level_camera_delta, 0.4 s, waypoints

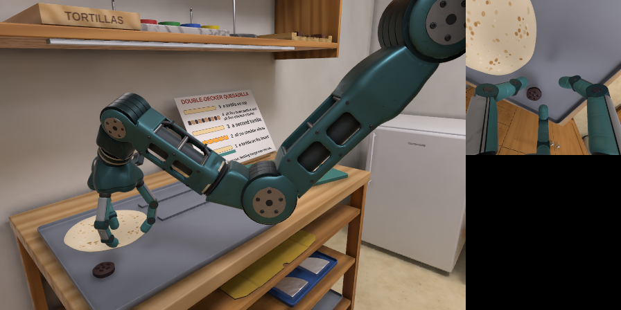R -225 311 544, 1 100 0, 75 -1 -66, 60, tips 0 -39 152, 33 19 152, -33 19 152. Base. Camera 384, -1 28 96, 100 3 0

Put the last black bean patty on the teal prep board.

R467532465500489501499t500501500i500500500m500500500 B499500500
